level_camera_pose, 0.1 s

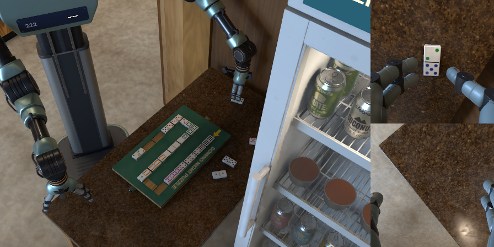R -395 1287 698, 0 100 0, 95 0 32, 126, tips 0 -75 146, 12 74 147, -12 74 147. L 226 1348 1250, 0 100 0, 40 0 92, 37, tips 0 27 145, 12 -26 147, -12 -26 147. Base. Camera 1398, 0 78 63, 100 0 0
R401822425500600500595500532126t500500500i500500500m500500500 L557837562500600500540500592037t500500500i500500500m500500500 B500500500

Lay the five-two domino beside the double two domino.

L556842562500600500540500592031t500498500i500503500m500502500
